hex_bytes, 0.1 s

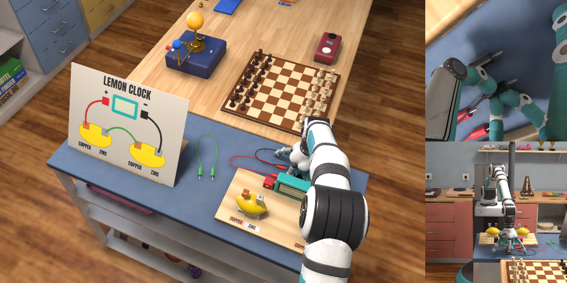R 296 1002 649, 5 99 11, -37 12 -92, 9, tips 0 -12 131, 96 -31 141, 7 11 132, -7 10 132, -96 -31 141. Base. Camera 1008, 0 79 61, 100 0 0

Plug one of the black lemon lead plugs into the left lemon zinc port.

7EE7F87428347E481FFFF8008008007DC80F81980080080080080080081B80A80E800800800
